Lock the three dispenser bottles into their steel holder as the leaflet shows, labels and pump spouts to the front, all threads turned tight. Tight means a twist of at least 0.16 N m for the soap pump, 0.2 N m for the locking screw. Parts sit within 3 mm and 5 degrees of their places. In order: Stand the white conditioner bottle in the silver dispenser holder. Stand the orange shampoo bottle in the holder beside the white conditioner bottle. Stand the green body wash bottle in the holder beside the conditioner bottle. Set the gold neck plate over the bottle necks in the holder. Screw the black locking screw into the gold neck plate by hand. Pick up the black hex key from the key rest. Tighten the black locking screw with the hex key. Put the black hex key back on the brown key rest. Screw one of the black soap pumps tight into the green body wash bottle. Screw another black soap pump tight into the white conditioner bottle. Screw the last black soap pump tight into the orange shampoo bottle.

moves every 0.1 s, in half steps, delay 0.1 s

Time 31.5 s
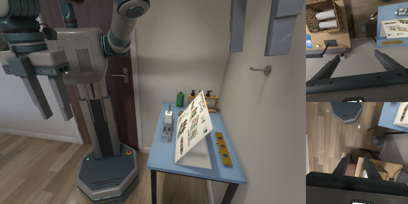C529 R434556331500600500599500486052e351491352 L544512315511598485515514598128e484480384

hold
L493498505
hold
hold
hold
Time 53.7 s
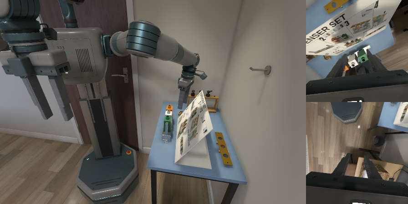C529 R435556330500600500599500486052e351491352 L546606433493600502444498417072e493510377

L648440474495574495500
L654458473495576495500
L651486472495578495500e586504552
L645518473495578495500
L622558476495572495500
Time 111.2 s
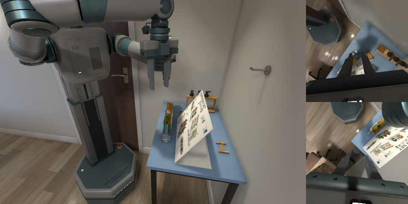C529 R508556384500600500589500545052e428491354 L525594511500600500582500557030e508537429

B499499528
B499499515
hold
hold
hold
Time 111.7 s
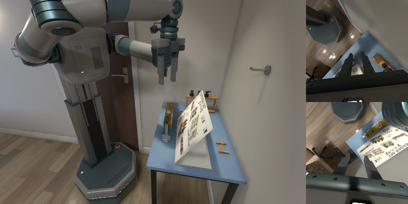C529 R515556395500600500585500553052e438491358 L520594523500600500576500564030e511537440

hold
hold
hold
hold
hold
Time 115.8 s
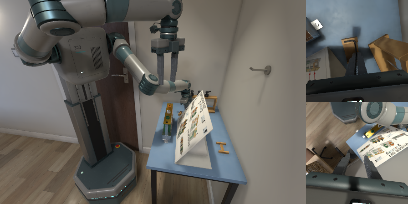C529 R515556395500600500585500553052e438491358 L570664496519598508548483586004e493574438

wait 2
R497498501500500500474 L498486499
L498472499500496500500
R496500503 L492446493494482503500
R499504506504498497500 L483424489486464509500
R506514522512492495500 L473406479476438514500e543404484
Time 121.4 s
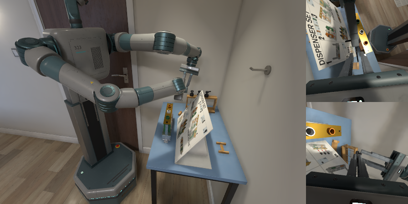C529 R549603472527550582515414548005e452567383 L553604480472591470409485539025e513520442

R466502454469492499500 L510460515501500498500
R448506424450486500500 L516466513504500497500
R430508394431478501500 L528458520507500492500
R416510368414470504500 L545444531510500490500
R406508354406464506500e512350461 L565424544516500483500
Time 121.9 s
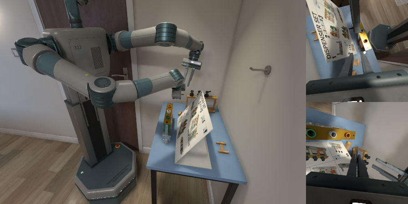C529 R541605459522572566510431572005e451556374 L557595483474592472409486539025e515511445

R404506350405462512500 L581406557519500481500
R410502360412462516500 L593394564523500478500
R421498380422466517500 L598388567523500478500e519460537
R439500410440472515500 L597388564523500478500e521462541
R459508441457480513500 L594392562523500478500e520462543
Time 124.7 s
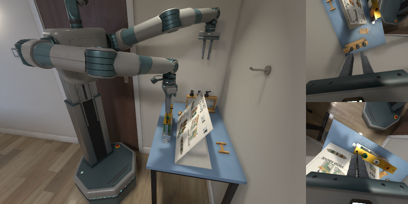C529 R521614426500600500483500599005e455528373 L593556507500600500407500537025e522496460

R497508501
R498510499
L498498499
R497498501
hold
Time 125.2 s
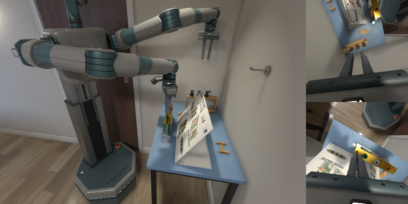C529 R520615426500600500483500599005e455529374 L593556507500600500407500537025e522496460

L496498500
hold
hold
hold
R496500498
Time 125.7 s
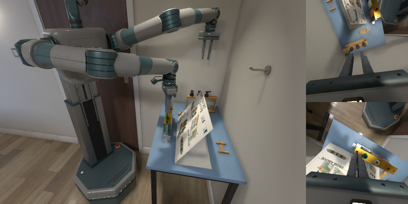C529 R520615426500600500483500599005e456529374 L593556507500600500407500537025e522496460

R496504498500506500500
R496504498500540500500
R496504498500578500500
R496504498500608500500
R496504498500620500500 L498498499
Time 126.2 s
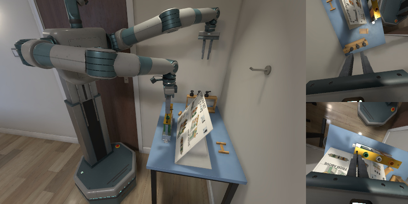C529 R520615426500600500508500600005e455529374 L593556507500600500407500537025e522496460

R496504498500624500500
R496504498500622500500
R496504498500608500500
R496504498500588500500
R496504500500572500500
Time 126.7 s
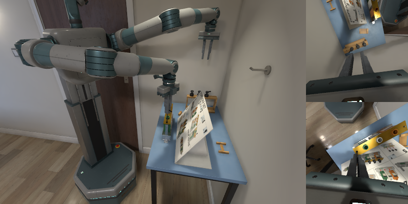C529 R520615425500600500578500562005e455528373 L593556507500600500407500537025e522496460

R496504500500566500500
R496504500500564500500
R496504500500564500500
R496504500500562500500
R496504500500562500500
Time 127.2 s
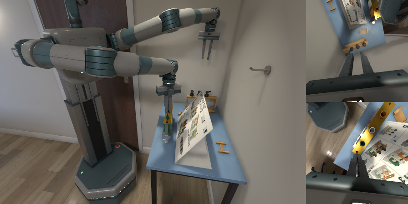C529 R520615425500600500598500521005e455528374 L593556507500600500407500537025e522496460

R496504500500562500500
R496504500500562500500e501498503
R496504500500562500500
R496504500500562500500
R496504500500564500500
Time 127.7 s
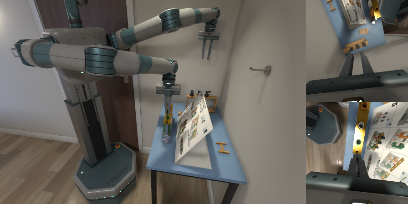C529 R520615425500600500598500478005e456527374 L593556507500600500407500537025e522496460

R496504500500564500500
R496504500501564498500
R496504500501562498500
R496504500501562498500
R496504500500562500500
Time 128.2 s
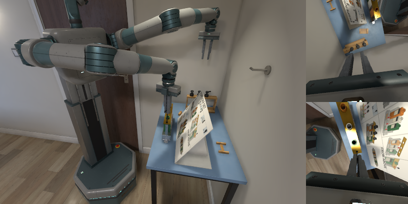C529 R520615425500600500579500439005e455526374 L593556507500600500407500537025e522496460

R497504501500562500500
R497504501500562500500
R497504501500562500500
R496504500501564498500
R496504500501564498500
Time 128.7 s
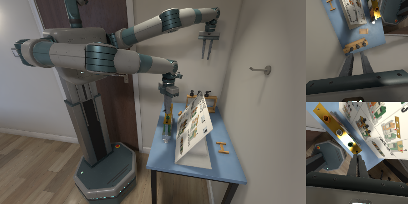C529 R520615425500600500546500411005e456525374 L593556507500600500407500537025e522496460

R496504500501564498500
R497504501500562500500
R497504501500562500500
R497504501500562500500e506498510
R497504501500562500500
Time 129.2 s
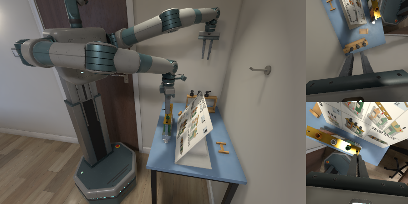C529 R520615425500600500504500400005e456525374 L593556507500600500407500537025e522496460

R497504501500562500500
R497504501500562500500
R497504501501562498500
R497504501501562498500
R496504500501564498500
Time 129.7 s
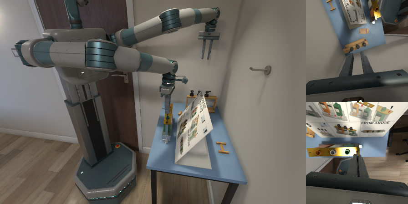C529 R520615426500600500461500408005e456523375 L593556507500600500407500537025e522497460

R497504501500564500500
R497504501500564500500
R497504501500562500500
R497504501500562500500
R497504501500560500500
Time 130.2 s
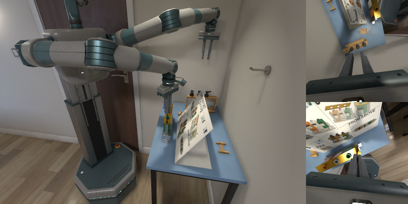C529 R520615426500600500426500433005e456522375 L593556507500600500407500537025e522497460

R496504500500550500500
R496504500500538500500
R497498501500498500500
R497498501500488500500
hold
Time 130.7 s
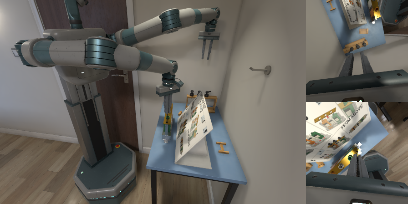C529 R520615426500600500413500451005e456521375 L593556507500600500407500537025e522497460

hold
hold
R498486499
R497472501501496498500
R502460505504482497500
R508452515510462494500
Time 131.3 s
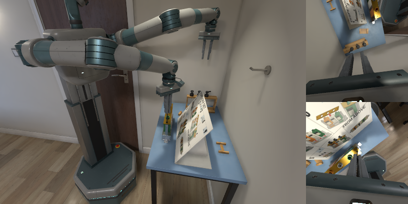C529 R520614426500600500415500448005e456521375 L593556507500600500407500537025e522497460

R512464525516436491500
R520470534521416486500
R525480538522402480500
R526486544520394475500
R527490546521392470500
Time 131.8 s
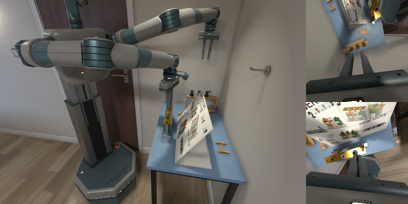C529 R524607431504599512446512417005e455522372 L593556507500600500407500537025e522497460

R526494548519392465500
R527494546519392460500
R527496546518394455500
R527496546515394451500
R527496546515396447500
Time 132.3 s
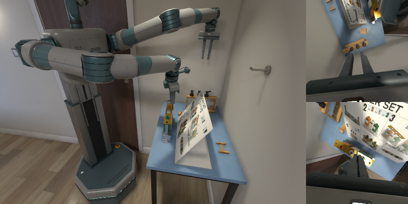C529 R530606440511594531522528407005e453532370 L593556507500600500407500537025e522497460

R527496546513400443500
R525496546510402439500 L496498500
R524496547508404434500 L490502497499500502500
R525494546508406431500 L482510490496500503500
R527494546507410429500 L466530479493500505500
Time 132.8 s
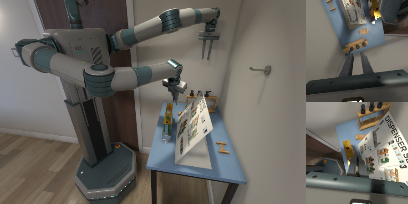C529 R536605450517585549586512450005e452544370 L593556507499600500407499537025e522497460

R527494546506412426500 L449552468488500509500
R525494546504414420500 L424576455485500515500
R525494546503418415500 L408594443481500519500e484536462
R526492544502422412500 L395606434477500522500e482540458
R525492543500426411500 L389612431476500523500e482544461
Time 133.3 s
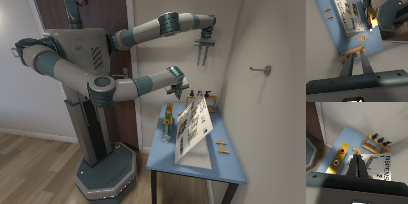C529 R542604460522572566593463509005e451557374 L582568500492599492407496537025e519501454

R525492543500432411500 L390610434476500523500e485548465
R523494542499438413500 L396604437476500523500e488548471
R519494536499448422500 L408590443480500521500e492546477
R516494529498458433500 L423574454482500517500e493538483
R509494521498472449500 L443552467487500511500
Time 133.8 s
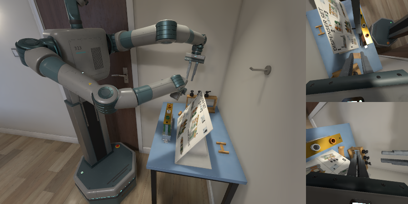C529 R547603468526556579542420543005e451569382 L562590487477594475408488538025e516509447

R506494515498482465500 L461534479491500509500
L477516488
hold
R497498501499498497500
hold
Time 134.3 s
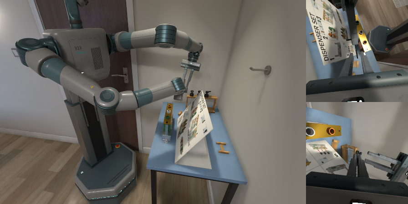C529 R549603471528550582516413548005e450572385 L554598482472591469409485539025e515513445

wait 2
L496502498
L494510494
L491524491
L486534488501498498500
L485542485
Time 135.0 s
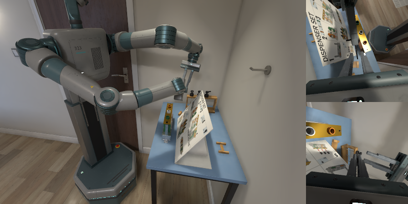C529 R549603471528550582515414548005e450572386 L554600481471591469409485539025e515514444

L483544484499498497500
L486536488
L490524490
L493512496
hold
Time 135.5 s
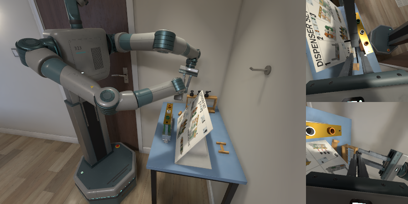C529 R549603471528550582515414548005e450572386 L551608479473591469409486538025e513519442

hold
hold
L496498498500500500474
hold
hold
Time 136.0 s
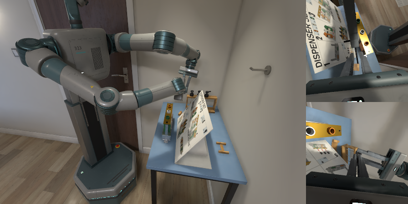C529 R549603471528550582515414548005e450572386 L551609478473591469409486538007e513520442

hold
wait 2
R497496501500500500522
hold
hold
R496498500
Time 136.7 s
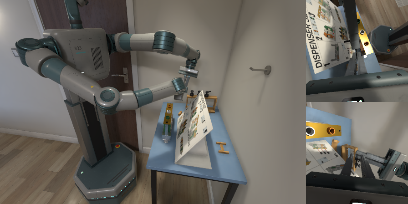C529 R549603471528550582515414548027e451572386 L551609478473591469409486538004e513520442

R494494494
R490490485
R485480469 L497498501
R479468450
R478464445 L501504503500506496500
R481468451 L503516506499516488500
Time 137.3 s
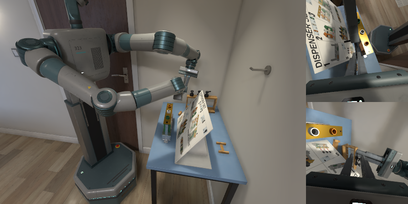C529 R547600466528550582515414548027e449572382 L551609478473591469409486538004e513520442

R482480458497500501500 L511534513500534479500
R481488460495500502500 L518556521501554469500e495538493
R471494439486500504500 L528576529502572458500
R459496412480498507500 L532592533505588453500
R441494382472498510500 L536598535510600451500
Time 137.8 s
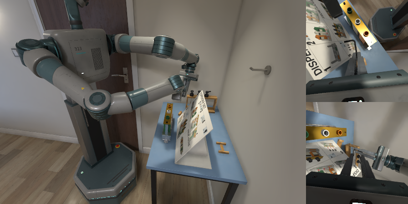C529 R544597456528554579516416552027e446569373 L555619482481595476425501566004e512525440

R425492362467498511500 L537602536515606451500
R412492352460500515500 L539602537520608454500
R400492348455500516500e446414403 L540604540523608458500
R391494352449500518500 L540602540527608462500
R384494353446498521500 L538602539531606467500
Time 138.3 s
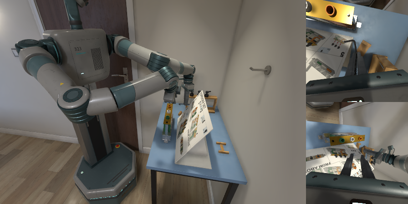C529 R528596427522575563523434571027e437558353 L563641489501600494492506599004e506544436

R380496356443498521500 L533598536531594471500
R378494355443498521500 L526592528528574478500
R377494357443500521500 L517578518519550485500e467580510
R380492360443500521500 L509560509e481552510
R391492373448500520500 L503538504505512496500e492528507
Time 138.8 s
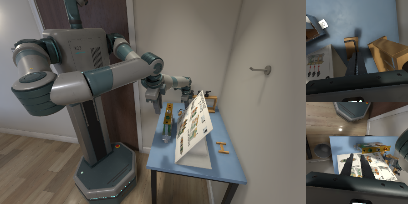C529 R505595398511595529530469590027e425539338 L569660495517598508545485588004e497566437

R407490391456500517500
R428492415466500513500
R448492440475498512500
R467496464485498508500
hold
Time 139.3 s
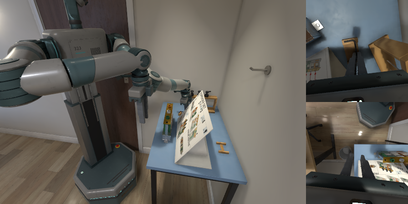C529 R489594378502600503531497595027e416529331 L569663496519598509548483586004e496570437

R491498495496500503500
hold
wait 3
R499498502
R501500503 L500498500
hold
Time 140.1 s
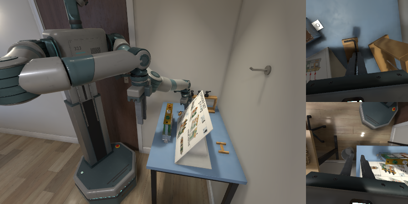C529 R487594377500600500531500595027e416528331 L569663496519598509548483586004e496570437

hold
L499498502
hold
hold
L497498501500500500521
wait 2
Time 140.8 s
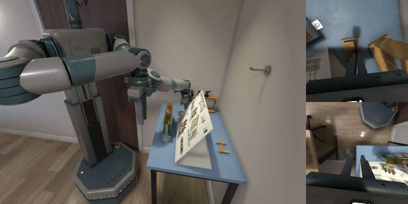C529 R488594377500600500531500595027e416528331 L570663496519598509548483586012e496570437

L499498502
L499492502
L499482502
L499458502
L502428501
L512394504498500504500
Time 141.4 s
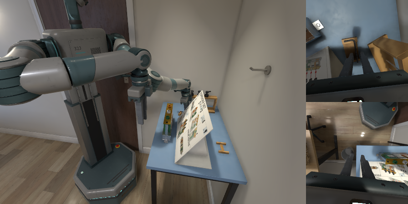C529 R488594377500600500531500595027e416528331 L570661496519598509548483586025e496568437

L524366506496500507500e540416497
L535348510495500509500e557400508
L543340514494500511500
L545336518495500513500
L547334523495500513500
